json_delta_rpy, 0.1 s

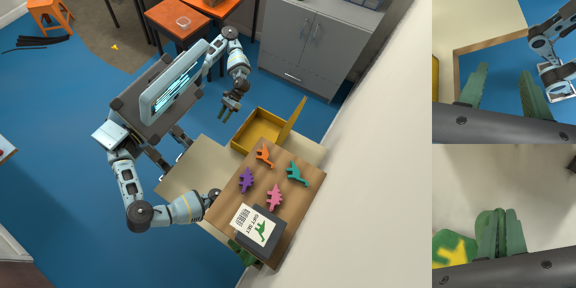R 756 -174 906, 100 1 -1, 2 -77 64, 7. L 298 219 815, -5 -80 -60, -88 32 -35, 40. Base. Camera 742 -372 1936, -30 35 -89, 80 60 -3

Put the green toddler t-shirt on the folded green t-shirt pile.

{"right": {"position": {"x": -0.2, "y": 4.2, "z": -3.7}, "rotation": {"roll": -0.8, "pitch": 0.4, "yaw": 0.0}, "grip": 0.05}}
